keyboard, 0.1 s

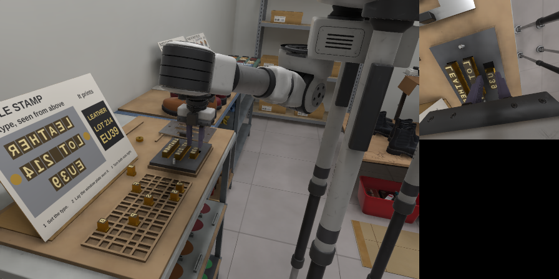R -22 428 905, 0 100 0, 95 0 -30, 27. Base. Camera 502, 3 42 91, 100 -6 0

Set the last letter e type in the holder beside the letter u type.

> a14 r4 s8 e7 z3
